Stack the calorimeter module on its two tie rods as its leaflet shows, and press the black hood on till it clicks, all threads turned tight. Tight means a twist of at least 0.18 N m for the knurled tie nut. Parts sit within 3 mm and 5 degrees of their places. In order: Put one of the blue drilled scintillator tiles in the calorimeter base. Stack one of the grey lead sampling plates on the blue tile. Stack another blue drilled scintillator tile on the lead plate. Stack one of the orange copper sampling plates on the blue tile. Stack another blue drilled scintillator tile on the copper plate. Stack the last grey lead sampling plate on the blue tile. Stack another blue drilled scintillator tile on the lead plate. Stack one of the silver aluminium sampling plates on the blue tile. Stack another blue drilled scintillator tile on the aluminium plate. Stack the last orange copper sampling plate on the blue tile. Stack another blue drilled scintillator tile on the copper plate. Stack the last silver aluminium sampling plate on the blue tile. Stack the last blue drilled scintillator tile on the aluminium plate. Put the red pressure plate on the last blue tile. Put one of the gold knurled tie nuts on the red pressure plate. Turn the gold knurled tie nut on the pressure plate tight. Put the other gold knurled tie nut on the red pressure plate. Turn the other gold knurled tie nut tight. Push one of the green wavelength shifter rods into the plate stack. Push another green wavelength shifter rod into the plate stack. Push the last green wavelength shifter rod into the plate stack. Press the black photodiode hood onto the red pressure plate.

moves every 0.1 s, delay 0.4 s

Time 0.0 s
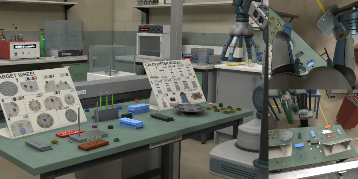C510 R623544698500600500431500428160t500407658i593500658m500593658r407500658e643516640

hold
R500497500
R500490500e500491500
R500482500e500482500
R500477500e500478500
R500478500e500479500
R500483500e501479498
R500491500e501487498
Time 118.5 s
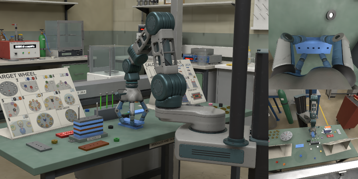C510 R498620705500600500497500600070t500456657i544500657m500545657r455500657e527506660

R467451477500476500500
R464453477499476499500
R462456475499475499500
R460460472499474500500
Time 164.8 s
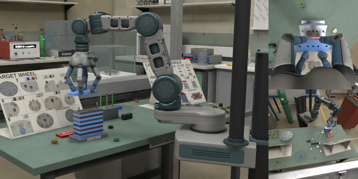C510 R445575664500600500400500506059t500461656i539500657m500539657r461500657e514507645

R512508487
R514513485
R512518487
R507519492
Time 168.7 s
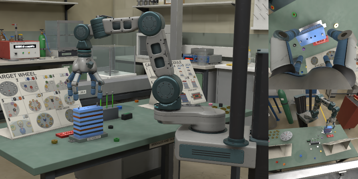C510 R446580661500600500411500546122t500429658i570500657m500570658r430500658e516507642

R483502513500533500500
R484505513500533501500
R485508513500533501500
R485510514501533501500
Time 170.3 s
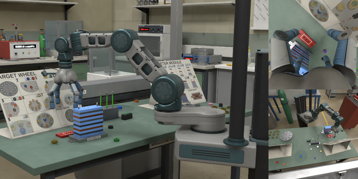C510 R424596680501600500578500562122t500429658i570500657m500570658r430500658e490524652

R506516488500527500500
R504510494501519500500
R502505498500511500500
R501502499500505500500
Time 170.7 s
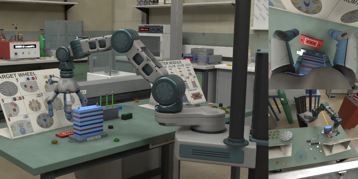C510 R426606674500600500598500518122t500429658i570500657m500570658r430500658e491524647

hold
hold
hold
R500509500i499500500r501500500
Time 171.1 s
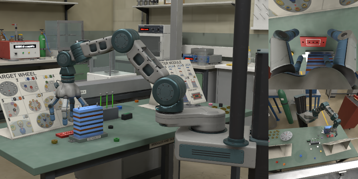C510 R428610671500600500600500493122t500429658i570500657m500570658r430500658e491524644

R500518500t500504500i492500500m500493500r507500500
R500525500t500502500i498500500m500498500r502500500e494510499
R500527500t500506500i491500500m500491500r509500500
R500522499t500500499i502500500m500502500r498500500
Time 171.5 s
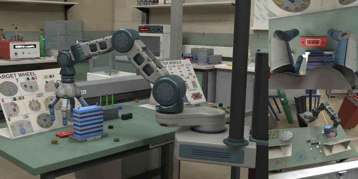C510 R428610671500600500600500492122t500429658i570500657m500570658r430500658e491523644

R500515500t500499500
R500507500
hold
hold
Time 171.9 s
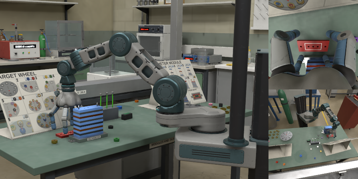C510 R428621671501600500600499492112t500434658i564500657m500565658r436500658e489527644

hold
Rt500504500i495500500m500495500r505500500
hold
Rt500504500i495500500
Rt500504500i495500500m500495500r505500500
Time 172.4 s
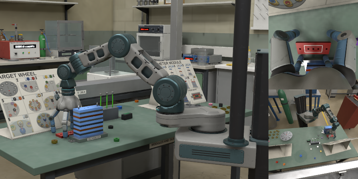C510 R428623671500600500600500492118t500431658i568500657m500568658r432500658e488528645

Rt500504500i495500500m500495500r505500500
Rt500504500i495500500m500495500r505500500
Rt500505500i495500500m500495500r505500500
Rt500505500i495500500m500495500r505500500
Rt500505500i495500500m500495500r505500500
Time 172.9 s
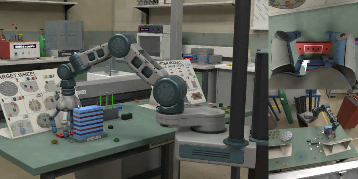C510 R428623671500600500600500492106t500437658i562500657m500562658r438500658e488528645

Rt500505500i495500500m500500499r505500500
Rt500505500i495500500m500501500r505500500
Rt500505500i495500500r500500499
Rt500505500i495500500r499500500
Rt500505500i495500500
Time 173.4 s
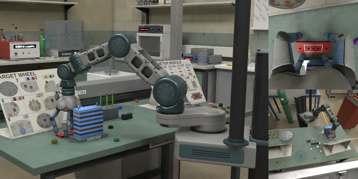C510 R428623671500600500600500492094t500444658i555500657m500557658r443500658e488528645

Rt500505500i495500500
Rt500506500i495500500
Rt500506500i495500500
Rt500506500i495500500
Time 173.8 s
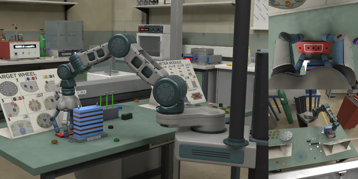C510 R428623671500600500600500492089t500450658i550500657m500558658r445500657e488528645

Rt500506500i495500500
Rt500506500i495500500
Rt500506500i495500500
Rt500501500i495500500
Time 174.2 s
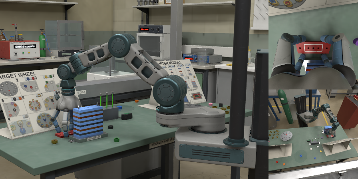C510 R428623671500600500600500492082t500457658i544500657m500558658r444500658e488528645

Ri495500500
Ri495500500
Ri499500500
Rt500507498i492500497m500491499r509500499
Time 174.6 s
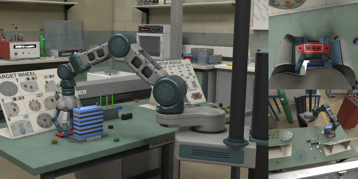C510 R428623671500600500600500492076t500463658i539500657m500558658r444500658e488528645

hold
Rt500506498m500492499r509500499
Rt500505499i494500499m500493500r508500499
Rt500505499i494500499m500493500r508500499
Ri493500498m500492499r508500499
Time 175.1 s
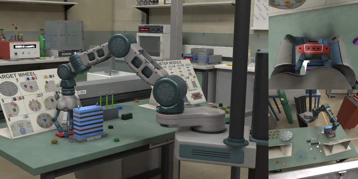C510 R428623671500600500600500492070t500466657i533500657m500555657r446500657e488528645

Rt500505499i492500498m500492499r508500499
Rt500506498i491500497m500491499r509500499
Ri490500496m500490498r511500498
Rt500507497i488500495m500489498r512500498
R500502500t500508497i487500495m500487498r513500498
R500501500t500509496i486500494m500486497r515500497
R500499500t500510496i485500493m500485497r516500496
R500495500500499500500i484500493m500483497r517500496
R500490500500497500500t500511495i482500492m500482496r519500495
R499486502500491500500t500512495i481500491m500481495r520500495
R498484505500483500500
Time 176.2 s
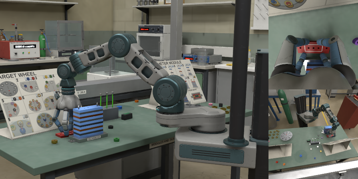C510 R428623671500600500600500492061t500470656i529500656m500550657r452500657e488528645

R496481510500475500500
R495477515500470500500
R494473517500468500500
R495472518500467500500
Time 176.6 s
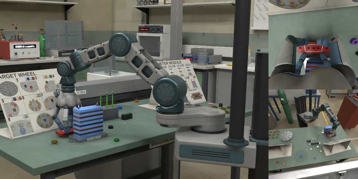C510 R428619671500600500600500499060t500470656i529500656m500550657r452500657e489527645

R496471516500467500500
R499471513499467500500
R501472509499467500500
R504473505500467500500
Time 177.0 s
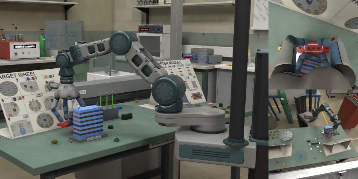C510 R426610677500600500592499539060t500470656i529500656m500550657r452500657e489526648

R506473501500468500500
R508474498500468500500
R510476496500467500500
R511477494500467500500
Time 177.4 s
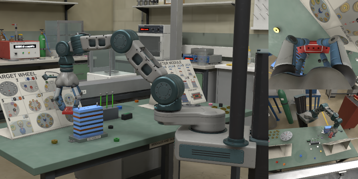C510 R425598683500600500562500578060t500470656i529500656m500550657r452500657e490524653

R512478491500467499500
R513479489500467499500
R513482488500467500500
R513484487500467500500
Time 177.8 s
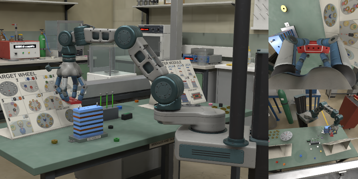C510 R428587682500600500519500598060t500470656i529500656m500550657r452500657e495520653

R514486486500467499500
R514488485500468499500e514492490
R514491485499468499500e514492491
R513494484499467500500
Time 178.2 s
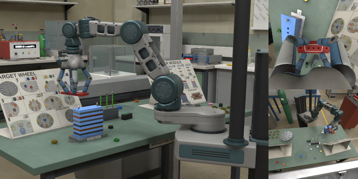C510 R433578678500600500470499595060t500470656i529500656m500549657r452500657e501514651

R512498485500467500500
R512501486500467500500
R509503488500470499500
R507504492500475499500
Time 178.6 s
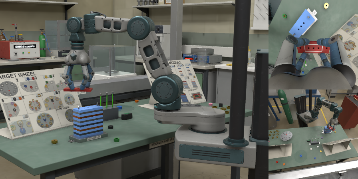C510 R439573671500600500429500570060t500470656i529500656m500549657r452500657e507511647

R504504496500481500500
R502503498500486500500
R501502499500491499500
hold
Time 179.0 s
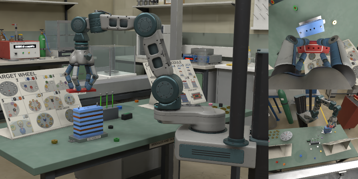C510 R444574665500600500404500529060t500470656i529500656m500549657r452500657e513508644

R500500500
hold
R500500500500500501500
hold
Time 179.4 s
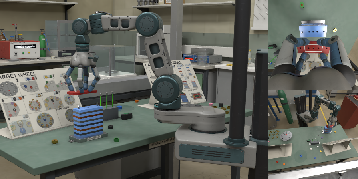C510 R445575664500600500400500507060t500470656i529500656m500549657r452500657e514507644

hold
hold
hold
hold
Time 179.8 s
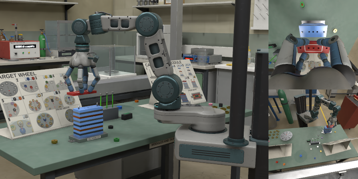C510 R445576664500600500400500506060t500470656i529500656m500549657r452500657e514507644

R501499500
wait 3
R506503494
R512506488500499500500
R517510483
R518514482500499500500
R512516488
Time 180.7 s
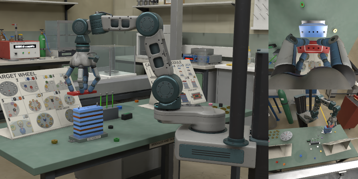C510 R445576664500600500400500506060t500470656i529500656m500549657r452500657e515507644

R505515495
R501514499
R500513500
R500511500
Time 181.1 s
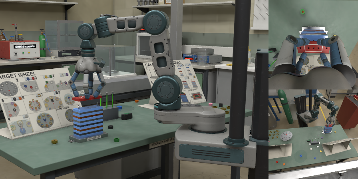C510 R451580658500600500400500505060t500470656i529500656m500549657r452500657e521505640

R500510500
R500506501
hold
hold
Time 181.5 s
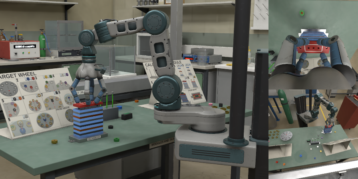C510 R452587656500600500400500505060t500470656i529500656m500549657r452500657e521505640

hold
R500501500t500509496i485500493m500483496r518500496
Rt500494500i503500499m500493499r506500499
Rt500476502i523500502m500506501r493500501
Rt500473502i530500502m500510501r488500501
Rt500478501i527500501m500513501r485500501
Ri514500500m500511500r489500500
